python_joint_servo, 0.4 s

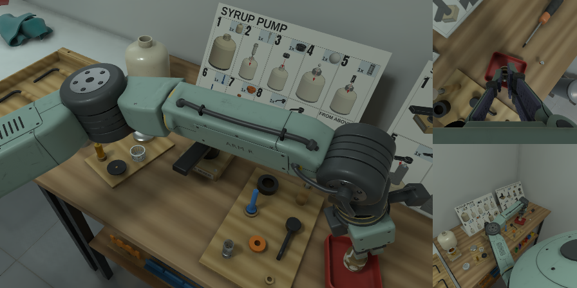R joints 7 99 84 74 -81 -78 142, 733 -501 114, 31 -31 -90, -70 -71 0, 9. Torso joints 621. Camera 384 -428 589, 56 39 -73, 62 -78 5
arm.servo_j([0.120, 1.727, 1.464, 1.299, -1.415, -1.356, 2.471])
arm.gripper.move(0.009)
torso.move(0.621)

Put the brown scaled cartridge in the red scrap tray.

arm.servo_j([0.112, 1.691, 1.480, 1.321, -1.383, -1.331, 2.457])
arm.gripper.move(0.000)
